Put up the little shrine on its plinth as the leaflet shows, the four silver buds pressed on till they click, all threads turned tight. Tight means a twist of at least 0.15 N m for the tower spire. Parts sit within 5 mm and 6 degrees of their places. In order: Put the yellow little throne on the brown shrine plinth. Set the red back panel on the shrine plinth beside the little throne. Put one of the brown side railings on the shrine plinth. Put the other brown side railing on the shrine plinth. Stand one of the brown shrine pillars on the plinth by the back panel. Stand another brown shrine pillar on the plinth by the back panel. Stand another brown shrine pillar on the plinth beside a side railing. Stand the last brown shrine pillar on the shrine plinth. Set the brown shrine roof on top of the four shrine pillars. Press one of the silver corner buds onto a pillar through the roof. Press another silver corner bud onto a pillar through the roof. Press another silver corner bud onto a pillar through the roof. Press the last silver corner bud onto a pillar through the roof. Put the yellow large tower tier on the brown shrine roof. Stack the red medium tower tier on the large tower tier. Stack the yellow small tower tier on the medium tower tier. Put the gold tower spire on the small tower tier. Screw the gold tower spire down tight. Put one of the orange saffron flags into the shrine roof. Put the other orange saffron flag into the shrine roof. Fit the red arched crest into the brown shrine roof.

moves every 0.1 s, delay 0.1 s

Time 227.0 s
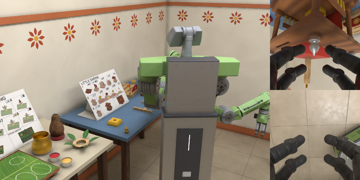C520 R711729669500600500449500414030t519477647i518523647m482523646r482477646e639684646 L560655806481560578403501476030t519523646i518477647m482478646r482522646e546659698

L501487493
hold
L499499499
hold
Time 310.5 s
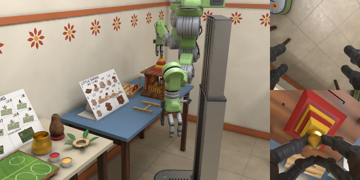C520 R552635843501600499495499400014t518485646i518515646m482505643r482495643e565589769 L542645526500600500524500403092t519554647i518446647m482446646r482554647e564604597

R505500507501556500500i500471485m500482490
R507500506501557500500
R508501505501557500500i500472486r500517490
R509501503501557500500
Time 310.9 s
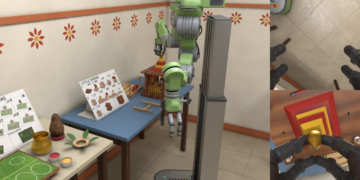C520 R553635846500600499421500438014t519485646i518515646m482505643r482495643e565592773 L542645527500600500524500403092t519554647i518446647m482446646r482554647e564604597

R510500501500557500500
R510501499500556500500
R509501497500557499500
R509500495500557499500
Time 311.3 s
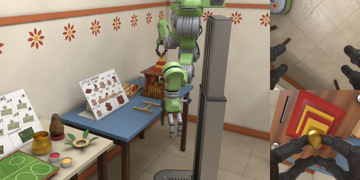C520 R557635847499600500402499520014t519485646i518515646m482505643r482495643e567596774 L542644527500600500524499403092t519554647i518446647m482446646r482554647e564604597

R508501494500556499500
R507501493500556500500t500520491m500483491r500517491
R505501491500556500500
R503501491499557500500
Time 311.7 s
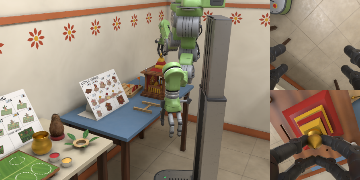C520 R560635845499600501450499587014t519485646i518515646m482505643r482495643e568600773 L542645527500600500524499403092t519554647i518446647m482446646r482554647e564604597

R501500490499557500500
R500500490499557500500
R497501491499557499500i500473487r500516491
R496500492499553500500
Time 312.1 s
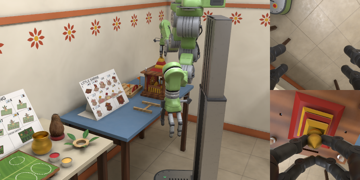C520 R561635841500600501534500594014t519485646i518515646m482505643r482495643e569601770 L542645527500600500524499403092t519554647i518446647m482446646r482554647e564604597

R497500495500533500500
Rt500519491m500484491
hold
hold
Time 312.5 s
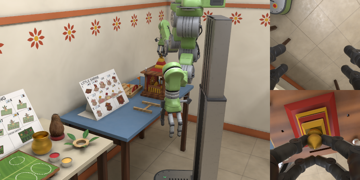C520 R560635839501600501568499574014t519485646i518515646m482505643r482495643e568601768 L542645527500600500524500403092t519554647i518446647m482446646r482554647e564604597

R501500500499498501500t500510496i500486495m500492496r500508496
R501499500499495501500t500501500i500499500m500499500r500501500
R502499501500484500500t500499500i500501500m500501500r500499500
R503499503500471500500t500499500i500502500m500501500r500499500
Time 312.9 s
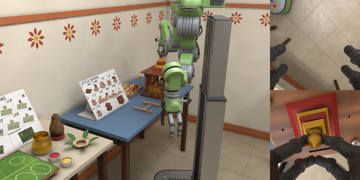C520 R560635840500600500563500578016t519484647i518516647m482506643r482494644e568600768 L542645527500600500524500403092t519554647i518446647m482446646r482554647e564604597

R503499506500458500500t500498500i500502500m500502500r500498500
R503499507500448500500t500497500i500502500m500502500r500498500
R501499508500445500500
R499499508500444500500
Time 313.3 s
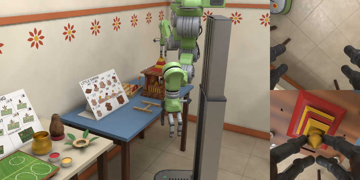C520 R561635842500600500500500600022t519481647i518519647m482509644r482492644e569597770 L542645527500600500524500403092t519554647i518446647m482446646r482554647e564604597

R498499507501443500500t500501499i500500499m500506501r500494501
R496499506501443501500t500501500m500508502r500492502
R494499505500444500500i500499500m500508502r500492502
R494499504500443500500i500500501m500505502
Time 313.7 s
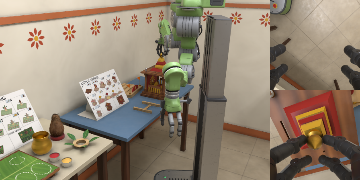C520 R559635846500600500425500566022t519481647i518519646m482514645r482486645e568593772 L542644527500600500524499403092t519554647i518446647m482446646r482554647e564604597

R493499502500443500500m500503501r500497501
R492499501500444500500r500498501
R492499499501444500500
R492499497501444501500
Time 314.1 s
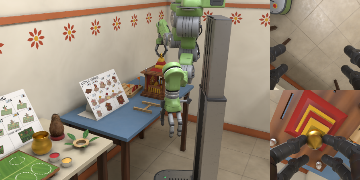C520 R556635847500600500401500486022t519481647i518519647m482518646r482482646e567589773 L542644527500600500524499403092t519554647i518446647m482446646r482554647e564604597

R493499494500444500500
R495499493500443500500
R496500492500443500500
R497499492500444500500
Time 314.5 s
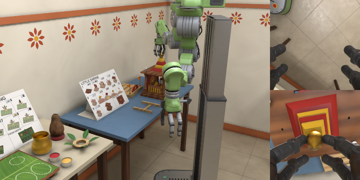C520 R553635845500600500446500416022t519481647i518519647m482518646r482481646e565586771 L542645527500600500524499403092t519554647i518446647m482446646r482554647e564604597

R499499491500444500500
R500499491500443500500
R502499491500444500500
R504499491500444500500
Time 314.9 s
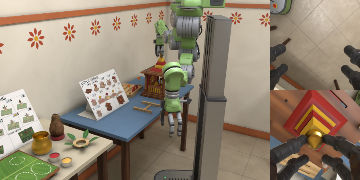C520 R552635841500600500528500404022t519481647i518519647m482518646r482481646e565583767 L542645527500600499524499403092t519554647i518446647m482446646r482554647e564604597

R506500492500443500500
R507500493500443500500e503498494
R508499495500444500500e503498496 Le500501500
R509499497500444500500e504501498
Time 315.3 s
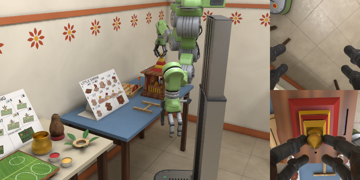C520 R554635838500600500591500458022t519481647i518519647m482518646r482481646e567581763 L542645527500600500524499403092t519554647i518446647m482446646r482554647e564604597

R510499499500443500500
R509500500500447500500e503499501
R505499501500467500500e502501502
R502500500500488500500
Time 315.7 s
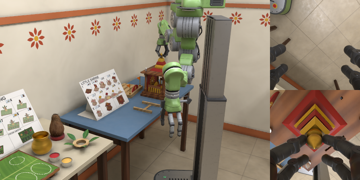C520 R558635838500600500594500535022t519481647i518519647m482518646r482481646e568581762 L542645527500600500524499403092t519554647i518446647m482446646r482554647e564604597

hold
hold
R500499499500502500500t500504500i500496500m500498501r500503500
R500499499500506500500t500506500i500494500m500496501r500505500
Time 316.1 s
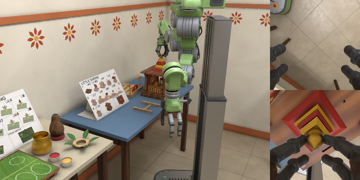C520 R558635838500600500592500539021t519481647i518519647m482518646r482481647e568581762 L542645527500600500524499403092t519554647i518446647m482446646r482554647e564604597

R499499499500517500500t500506500i500494500
R497499499500529500500t500502499i500497499m500498499r500501500
R494500499500542500500t500510496i500486494m500488495r500511496
R493500500500551500500t500518491i500476488m500479489r500520490
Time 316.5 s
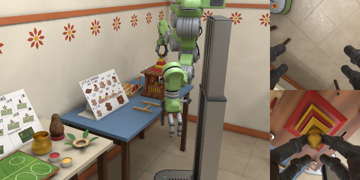C520 R557635838500600500600500507017t519483648i518516648m482515646r482486646e568583762 L542645527500600500524500403092t519554647i518446647m482446646r482554647e564604597

R492499502500556500500t500520490i500473486m500477488r500523488
R493499504500557500500t500521491i500473487m500484492
R495499505500557500500t500520491r500516492
R496500506500557500500t500521490i500472486m500484492r500517491
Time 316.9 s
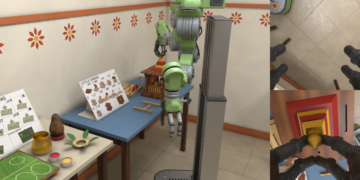C520 R553635839500600500572499431014t519485647i518515647m482505642r482494642e566587764 L542644527500600500524500403092t519554647i518446647m482446646r482554647e564604597

R497500507501557500500
R499500508501557500500t500520491i500473487m500485492r500515492
R501500508500556500500
R503501508500557500500t500519491m500486493
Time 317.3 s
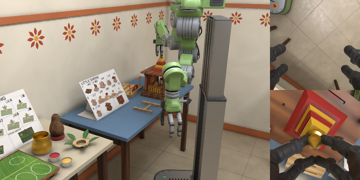C520 R552635843501600500495500400014t518485647i518515646m482505642r482495643e565590769 L542645527500600500524500403092t519554647i518446647m482446646r482554647e564604597

R505501507501557500500i500474488r500514493
R506500506501557500500
R508500505501556500500
R509501503501556500500
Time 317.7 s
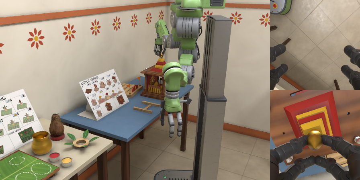C520 R554635846500600499421500439014t518485647i518515646m482505642r482494643e565593773 L542645527500600500524500403092t519554647i518446647m482446646r482554647e564604597

R509500501500557500500
R510501500500557500500
R509501498500557500500t500518492i499475489m500487494e504506499
R509500496500556499500e504502496
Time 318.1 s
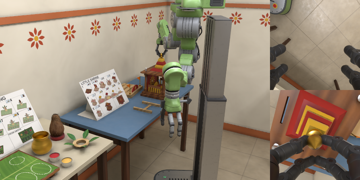C520 R557635847499600500402500520014t518485647i518515646m482505642r482494643e567596775 L542645527500600500524500403092t519554647i518446647m482446646r482554647e564604597

R508500494500556499500
R507501493500557499500i499475489r500513494
R505501492500557500500i499476489
R504501491500556500500i499476489m500488494
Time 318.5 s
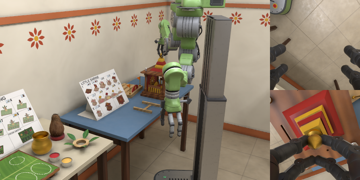C520 R560635845500600500451500587014t518485647i518515647m482505643r482494643e568598773 L542645527500600500524500403092t519554647i518446647m482446646r482554647e564604597

R502501491500557500500t501517492i499476489
R500501491499557499500i499477490r500512494
R498500491499556500500
R496500492499552500500
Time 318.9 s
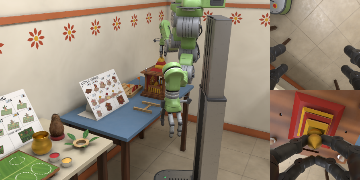C520 R561635841500600500534500594014t519485647i518515647m482505643r482494643e569601770 L542645526500600500524500403092t519554647i518446647m482446646r482554647e564604597

R497500495499533500500
R499500498500512500500
R500501500500502500500
hold
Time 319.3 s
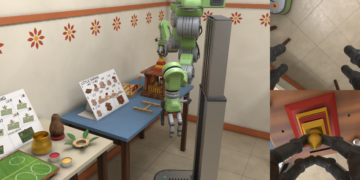C520 R560635839500600501568500573014t519485647i518515646m482505643r482494643e568601768 L542645527500600500524499403092t519554647i518446647m482446646r482554647e564604597

hold
hold
R501500500499498500500t500513495i499482493m500492496r500509496
R501499500499494500500t500504499i500494498m500497499r500503499
R502499502500484500500t500499500i500501500m500501500r500499500
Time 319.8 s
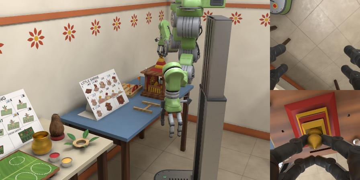C520 R560635839500600500567500574014t519485647i518515647m482505643r482494643e568601768 L542645526500600500524500403092t519554647i518446647m482446646r482554647e564604597

R503499503500471500500t500499500i500501500m500501500r500499500
R503499505500458500500t500498500i500502500m500502500r500498500
R503499507500449500500t500498500i500502500m500502500r500498500
R501499508500444501500t500497500i500502500m500503500r500497500
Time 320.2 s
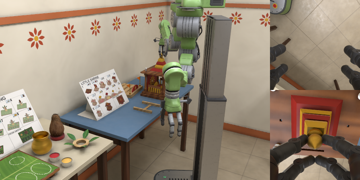C520 R561635841500600500532500595019t519483647i518518647m482507643r482492644e568599769 L542645527500600500524500403092t519554647i518446647m482446646r482554647e564604597

R499500508500443501500t500498499m500502500
R498499508500443500500t500499499m500505501r500495501
R496499507501444500500m500507502r500494502
R495499505501443500500t499501500r500494502
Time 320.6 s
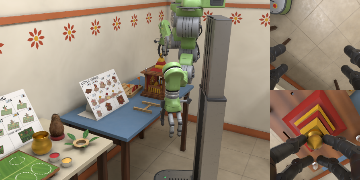C520 R560635845500600499449501586023t519480646i518520647m482510643r482489644e568594772 L542644527500600500524500403092t519554647i518446647m482446646r482554647e564604597

R494500503500443500500i500499499m500505502r500495501
R492499502500443500500m500504501r500497501
R492499501500444500500m500503501r500498501
R492499499500443500500
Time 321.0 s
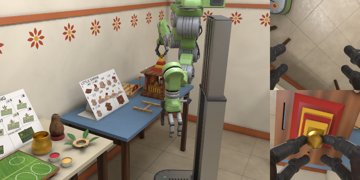C520 R557635847500600499402500518022t518481646i518519646m482517646r482483646e567590773 L542645527500600500524499403092t519554647i518446647m482446646r482554647e564604597

R492499497501443500500r500499500
R493499494500443501500
R495499493500444500500
R496499492500444500500
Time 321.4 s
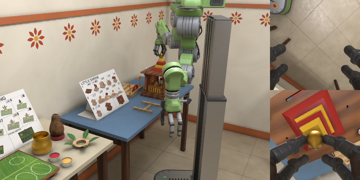C520 R554635846500600500422500437021t518481646i518519646m482519646r482481646e566587771 L542644527500600499524499403092t519554647i518446647m482446646r482554647e564604597

R497499491500443500500
R499499491500443500500
R500499491500443500500
R502499491500443500500
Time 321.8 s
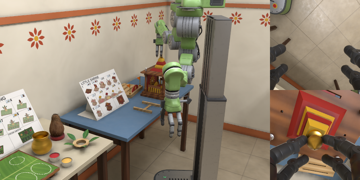C520 R552635843500600500497500400021t518481646i518519646m482519646r482481646e565584768 L542645527500600499524499403092t519554647i518446647m482446646r482554647e564604597

R504499491500444500500
R506500493500444500500
R507500494499443500500
R508499495499443500500e504498496
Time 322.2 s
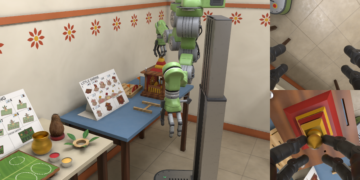C520 R553635839500600500573500432021t518481646i518519646m482519646r482481646e566581764 L542645527500600500524499403092t519554647i518446647m482446646r482554647e564604597

R509499497500444500500e504503497
R510500499500444500500e504502499
R509499500500447500500e503499500
R505499500500467500500
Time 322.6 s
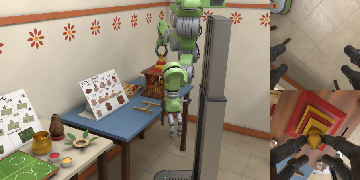C520 R557635838500600500599500511021t518481646i518519646m482519646r482481646e568581762 L542644527500600499524499403092t519554647i518446647m482446646r482554647e564604597

R502499500500489500500
hold
hold
R500500499500502500500t500502500i500498500m500498500r500502500
